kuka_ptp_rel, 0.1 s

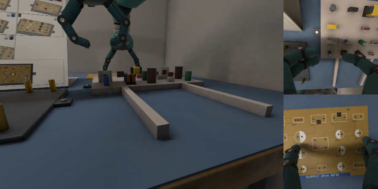R joints 141 28 -121 45 -59 59 -57, 755 -46 27, 37 1 -93, 12 -99 4, 126, tips 0 -75 146, 12 74 147, -12 74 147. L joints 129 48 -68 96 -78 96 -3, 499 12 95, 2 -8 -100, 15 -99 8, 43, tips 0 31 130, 12 -29 131, -12 -29 131. Torso joints 297. Base. Head -11 15. Camera 177 -18 68, 95 -19 -26, -19 -98 0

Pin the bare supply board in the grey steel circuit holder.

R: PTP_REL {A1 -0.43, A2 -0.14, A3 -0.03, A4 -0.14, A5 -0.14, A6 -0.33, A7 0.03}
L: GRIP(43.1)
